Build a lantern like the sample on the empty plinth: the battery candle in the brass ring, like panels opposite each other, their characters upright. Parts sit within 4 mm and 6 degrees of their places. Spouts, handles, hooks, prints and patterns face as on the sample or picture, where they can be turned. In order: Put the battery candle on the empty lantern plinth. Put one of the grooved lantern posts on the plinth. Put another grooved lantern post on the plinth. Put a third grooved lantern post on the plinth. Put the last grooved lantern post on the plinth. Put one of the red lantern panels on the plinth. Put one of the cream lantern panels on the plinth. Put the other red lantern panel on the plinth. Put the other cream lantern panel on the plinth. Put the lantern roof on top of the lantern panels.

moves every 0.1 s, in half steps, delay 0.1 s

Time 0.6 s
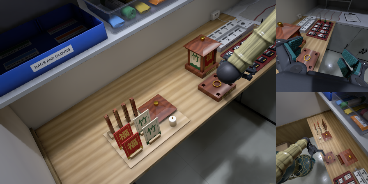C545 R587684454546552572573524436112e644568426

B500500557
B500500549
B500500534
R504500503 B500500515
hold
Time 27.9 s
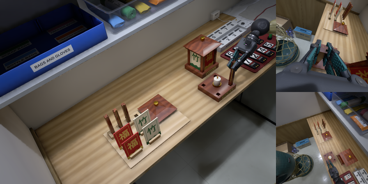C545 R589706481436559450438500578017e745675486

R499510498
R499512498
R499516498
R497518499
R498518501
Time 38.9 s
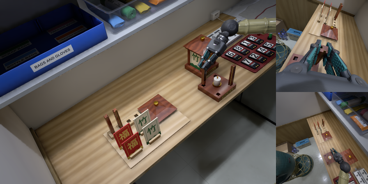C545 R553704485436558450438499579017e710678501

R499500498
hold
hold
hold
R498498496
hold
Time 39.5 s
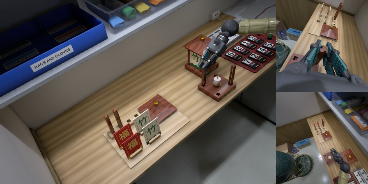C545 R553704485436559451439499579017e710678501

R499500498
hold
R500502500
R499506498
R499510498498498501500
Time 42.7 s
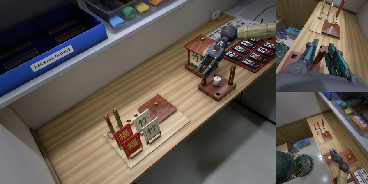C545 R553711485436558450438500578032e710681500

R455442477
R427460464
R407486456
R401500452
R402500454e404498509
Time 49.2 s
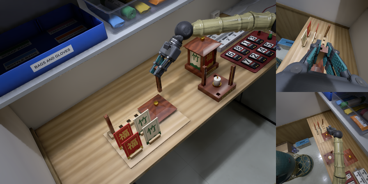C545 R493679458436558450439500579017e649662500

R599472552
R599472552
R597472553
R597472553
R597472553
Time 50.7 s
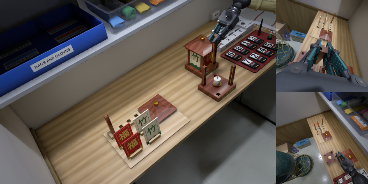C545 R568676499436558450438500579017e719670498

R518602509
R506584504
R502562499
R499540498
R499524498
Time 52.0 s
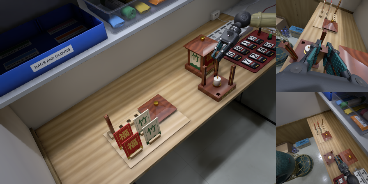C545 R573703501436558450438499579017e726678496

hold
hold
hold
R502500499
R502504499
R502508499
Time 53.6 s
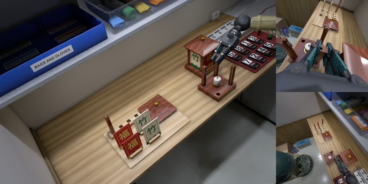C545 R574708501435558450438499579017e726680495

R497520499
R497522499
R497522499
R499520498
R499518498e502512499
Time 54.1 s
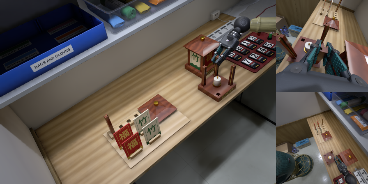C545 R574711501435558450438499579017e726681495

R497516499
hold
hold
hold
R500504500
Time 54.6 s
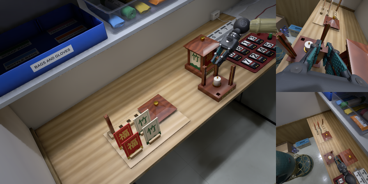C545 R573712501435558450438499579017e726682495

R500500500500500500515
hold
R497496499
hold
hold
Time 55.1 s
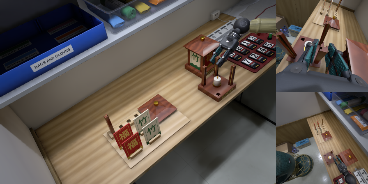C545 R574712501435558450438499579032e726682495

R499500498
hold
hold
R499486498
R499466498500500500503
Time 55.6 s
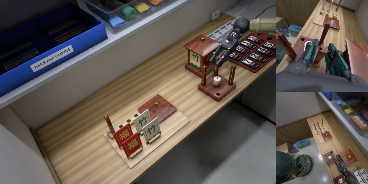C545 R573712501435558450438499579032e726682495

R493436495
R481418489
R460412477501500497500
R439424467503500496500
R421450456503500496500
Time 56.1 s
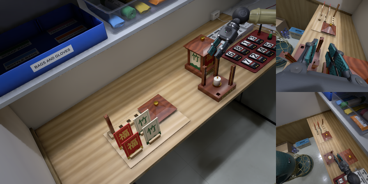C545 R568694498436559450438500579035e722676497

R408476449
R403496447501500497500e410492521
R403504447503500496500e413492518
R403506447504500498500e410492515
R403506447504502498500
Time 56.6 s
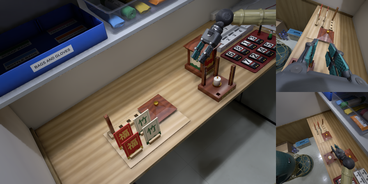C545 R543690485438562451438500578035e701671502

R403506447504502498500
R402508445503500496500
R403506447503500496500
R403506447
R404506449504502498500
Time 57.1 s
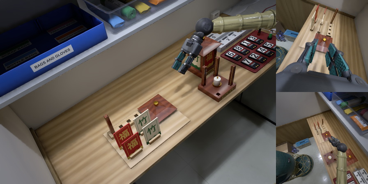C545 R517691470440565452438500578035e674667504

R403508447504502498500
R404508449504502498500
R404506449503500496500
R403506447503500496500
R403508447504502498500
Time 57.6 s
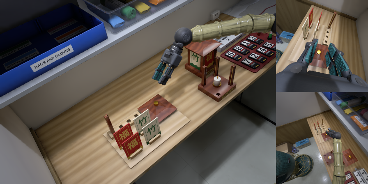C545 R491693456443568454438501578035e647663500

R403508447504502498500
R404506449503502496500
R404506449503500496500
R403506447504500498500
R403508447504502498500
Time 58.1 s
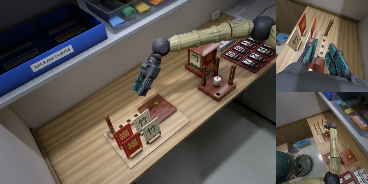C545 R465695442445570455438501578035e619660489

R404506449504502498500
R404506449504502498500
R404508449504502498500
R409518451504500498500
R420526454
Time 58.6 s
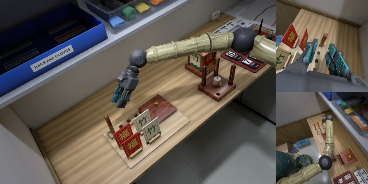C545 R440697427447573457438501579035e592660471

R446530466503502501500
R472526483
R489514496
hold
hold
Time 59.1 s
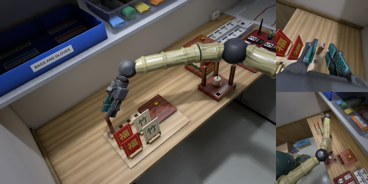C545 R429703421447574458438500579035e580664458

R500498500500500500500
hold
R500500500
R496506497
R491516491
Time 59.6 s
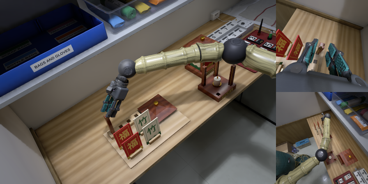C545 R429703421447574458438500579035e580664458

R481528485
R477534480499500498500
R480530481
R485520487
R493508495
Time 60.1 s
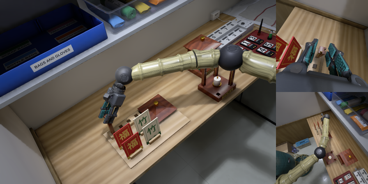C545 R424710417448574458438501579035e575668453

hold
hold
R500500500500500500465
hold
hold
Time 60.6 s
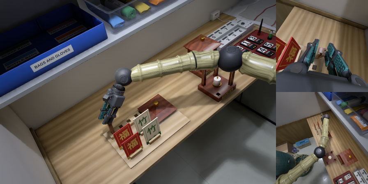C545 R424711417447574458438501579019e574669452

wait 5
R503500501
hold
hold
hold
R500484500
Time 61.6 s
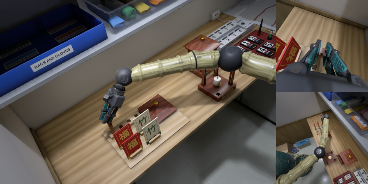C545 R424711417447574458438501579017e575669452

R500466500
R503440501
R512424503
R540424514
R570436524e563448565
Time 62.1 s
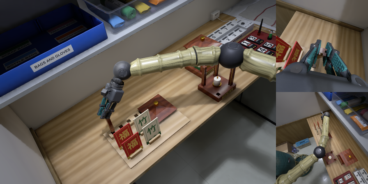C545 R425700417447574458438501579017e575663453

R594460532
R606480535
R610494533
R611498535
R611498535
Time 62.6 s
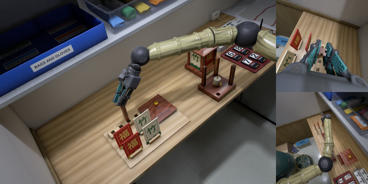C545 R446690424447574459439500579017e597653474

R611496535
R610496533
R610498533
R611498535
R609496536
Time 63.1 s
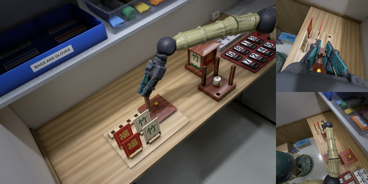C545 R475689434447574459439500579017e625651490

R611496535
R611498535
R611498535
R609496536
R608496534500498500500
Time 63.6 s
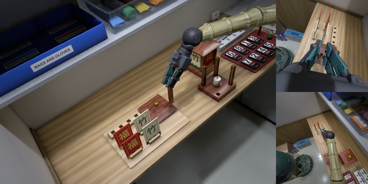C545 R507688445447574459439500579017e654651500

R608496534
R611498535
R611496535
R611496535
R608496534
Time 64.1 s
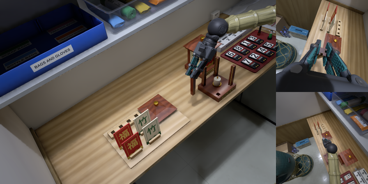C545 R536686454446574459439499579017e685654502

R608498534
R605504533
R595530530
R576556523
R542566513
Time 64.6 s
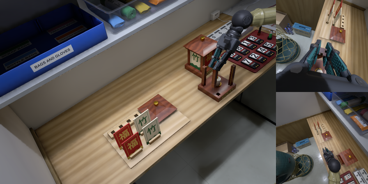C545 R562686463446574459439499579017e714659498

R515556504
R500540500
R499526498
R501514497
R500504500
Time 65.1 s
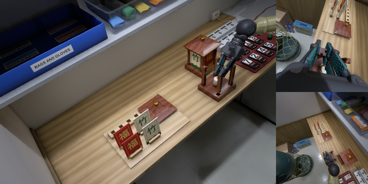C545 R570701465447574458438500579017e721665497

hold
hold
hold
hold
R499502498
R498506496
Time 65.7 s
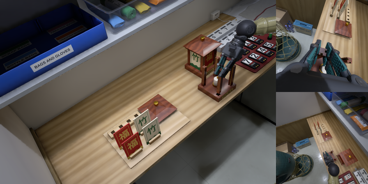C545 R570701465447574458438500579017e721665497

R498510496
R498512496502500499500
R496512497
R496510497
R499510498
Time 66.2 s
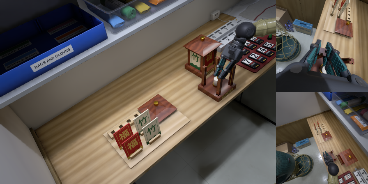C545 R569704465447574459438500579017e720665497

R501510497
R499512498
R499514498
R500514500
R500516500
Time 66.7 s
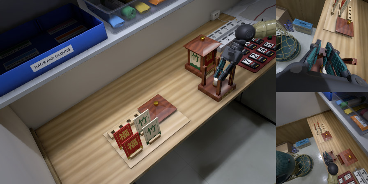C545 R569706464447574459438499579017e720666497

R500518500
R497520499
R497520499
R497518499
R499518498
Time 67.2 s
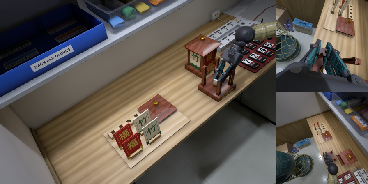C545 R569709465447574459438500579017e720667497

R499518498
hold
hold
R498514501
R498516501
hold
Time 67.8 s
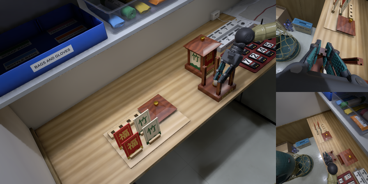C545 R569710465447574459438499579017e720667497

R499516498
hold
hold
R499504498
R499500498499500498514
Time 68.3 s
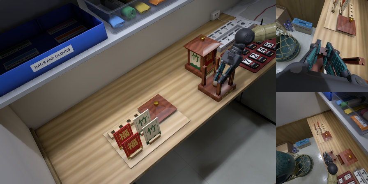C545 R569711465447574459438499579017e720668497

hold
hold
hold
R500498500
hold
hold
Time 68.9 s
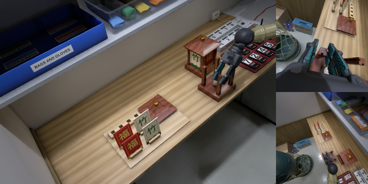C545 R569711465447574459438500579031e720668497

hold
R497484499
R494466496e496496502
R477450485
R454444469498500501500
R425458452
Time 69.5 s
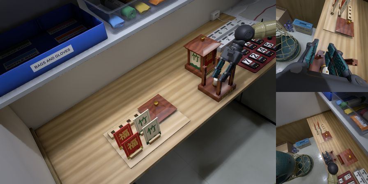C545 R569707464447574459438500579032e718666498

R409484442497500504500
R403498438
R404498440497502504500
R403498438497502504500
R401498439497500504500
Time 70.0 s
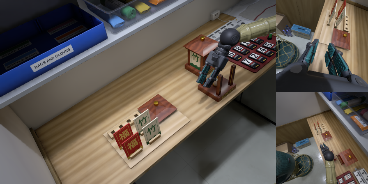C545 R545700449446572457438501579032e693660503

R403498438496500502500e389496501
R402498436495500504500e391494495
R402500436495502504500e393490490
R403498438497502504500e393492486
R401498439497502504500e393494481
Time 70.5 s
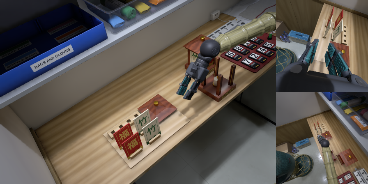C545 R519699432445570454438503579031e663657502

R401498439e395492476
R404500440497500504500e397492470
R403498438495500504500e397496466
R404498440e402498463
R401498439497502504500
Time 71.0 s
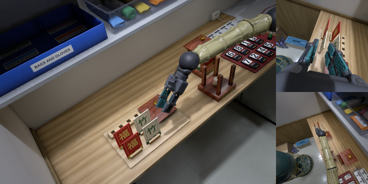C545 R496699417444568452438504578032e635655495

R401498439497502504500
R404500440495502504500
R409508442
R419518448
R440522460499502503500
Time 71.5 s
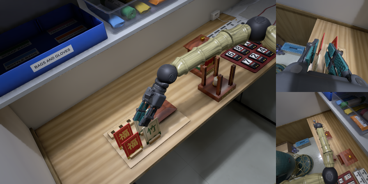C545 R468699399442565450438505579032e609657482

R465520475
R487512491
hold
hold
hold
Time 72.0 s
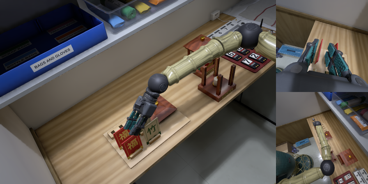C545 R459703393441564450439505579032e600659477

R494510496
R488520490
R480536481500498500500
R473544476
R474538479
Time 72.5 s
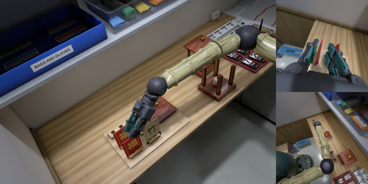C545 R457707391441564450438505579031e597662475

R481522485
R492510493
hold
hold
R500498500500500500468
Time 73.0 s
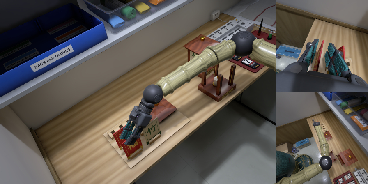C545 R452713387442564450438505579032e593666472

hold
hold
hold
hold
hold
R498486501
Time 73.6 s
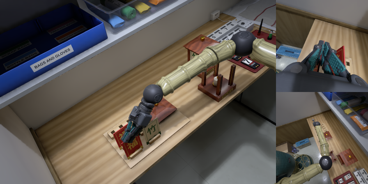C545 R452713387442564450438505579003e593666472

R498468501
R500442500
R500422500
R500402500
R500392500
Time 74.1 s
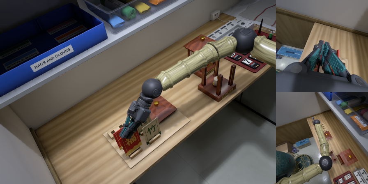C545 R452702388442564450438505579003e593660471

R500388500e505442491
R505388502e507440492
R527400514
R552420533
R574450551
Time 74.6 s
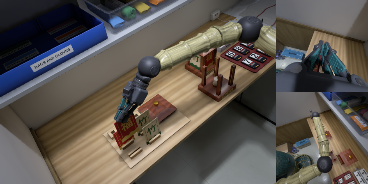C545 R454673389442564450438505579003e596645471

R587476560
R592492562
R593496563500498500500
R593496564
R595496563502500499500
